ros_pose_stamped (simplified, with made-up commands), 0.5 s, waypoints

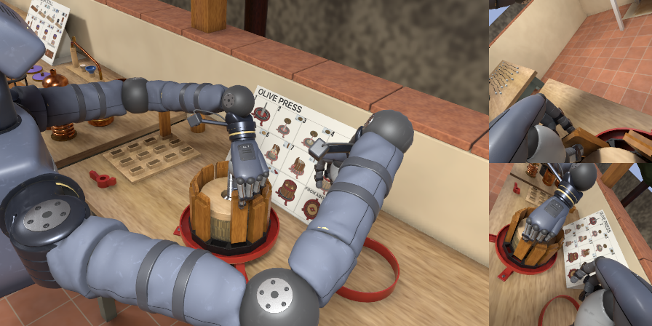R 540 -309 322, 0 0 -100, 34 94 0, 49, tips 15 3 125, 15 90 125, 6 44 75, -10 40 66, -22 39 60. L 466 -125 216, -1 -1 -100, 35 94 -1, 6, tips 16 -31 124, 16 -59 125, 7 -45 63, -10 -43 56, -22 -41 51. Base. Camera 5 -737 833, 50 66 -56, 81 -58 4
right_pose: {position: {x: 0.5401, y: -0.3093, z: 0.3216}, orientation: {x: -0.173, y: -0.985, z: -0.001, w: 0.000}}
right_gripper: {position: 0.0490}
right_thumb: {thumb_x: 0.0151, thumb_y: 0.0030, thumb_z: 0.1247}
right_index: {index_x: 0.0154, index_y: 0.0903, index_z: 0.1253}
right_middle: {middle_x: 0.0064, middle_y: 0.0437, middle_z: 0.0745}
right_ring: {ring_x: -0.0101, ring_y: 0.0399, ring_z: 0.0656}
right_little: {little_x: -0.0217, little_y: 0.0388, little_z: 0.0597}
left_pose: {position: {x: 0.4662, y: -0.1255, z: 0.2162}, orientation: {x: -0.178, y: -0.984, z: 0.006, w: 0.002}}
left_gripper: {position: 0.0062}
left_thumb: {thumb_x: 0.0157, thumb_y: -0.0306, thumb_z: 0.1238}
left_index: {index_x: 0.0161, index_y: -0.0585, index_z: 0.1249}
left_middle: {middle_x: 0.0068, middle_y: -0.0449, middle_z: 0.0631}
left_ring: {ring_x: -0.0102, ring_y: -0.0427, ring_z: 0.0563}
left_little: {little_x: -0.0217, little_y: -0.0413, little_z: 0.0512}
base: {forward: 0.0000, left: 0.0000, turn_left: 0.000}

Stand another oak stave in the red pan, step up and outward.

right_pose: {position: {x: 0.5401, y: -0.3094, z: 0.3217}, orientation: {x: -0.173, y: -0.985, z: -0.001, w: 0.000}}
right_thumb: {thumb_x: 0.0155, thumb_y: 0.0034, thumb_z: 0.1245}
right_index: {index_x: 0.0154, index_y: 0.0901, index_z: 0.1255}
right_middle: {middle_x: 0.0064, middle_y: 0.0437, middle_z: 0.0746}
right_ring: {ring_x: -0.0102, ring_y: 0.0398, ring_z: 0.0656}
right_little: {little_x: -0.0211, little_y: 0.0388, little_z: 0.0591}
left_pose: {position: {x: 0.4655, y: -0.1304, z: 0.2124}, orientation: {x: -0.174, y: -0.985, z: 0.006, w: 0.002}}
left_gripper: {position: 0.0000}
left_thumb: {thumb_x: 0.0170, thumb_y: -0.0418, thumb_z: 0.1207}
left_index: {index_x: 0.0178, index_y: -0.0475, index_z: 0.1209}
left_middle: {middle_x: 0.0068, middle_y: -0.0449, middle_z: 0.0630}
left_ring: {ring_x: -0.0105, ring_y: -0.0423, ring_z: 0.0556}
left_little: {little_x: -0.0213, little_y: -0.0413, little_z: 0.0513}
base: {forward: -0.0001, left: 0.0000, turn_left: 0.000}
